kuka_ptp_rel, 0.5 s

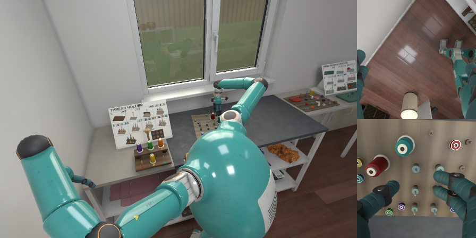R joints 101 124 -98 101 107 -75 -141, 321 -594 129, 0 1 -100, -72 70 0, 45, tips 0 -31 145, 12 30 147, -12 30 147. L joints 68 128 -30 101 -55 105 -79, 315 484 359, 0 0 -100, 0 -100 0, 126, tips 0 75 145, 12 -74 147, -12 -74 147. Torso joints 432. Base. Camera -195 528 892, 52 -65 -56, -80 -60 -6

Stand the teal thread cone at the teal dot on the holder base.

R: PTP_REL {A1 -2.51, A2 -1.38, A3 -4.10, A4 -7.04, A5 2.56, A6 4.59, A7 -4.91}
R: GRIP(45.0)
L: PTP_REL {A1 0.05, A2 0.07, A3 -0.08, A4 0.03, A5 0.03, A6 -0.04, A7 -0.04}
